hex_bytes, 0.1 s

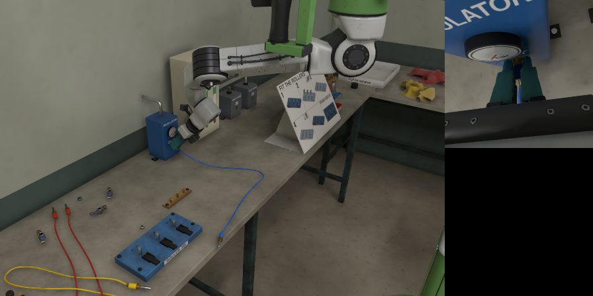R -182 737 1317, -59 77 25, 57 17 80, 12. Base. Camera 798, 0 49 87, 100 0 0

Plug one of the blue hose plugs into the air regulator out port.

80A7FE808800800800AD27FB800800
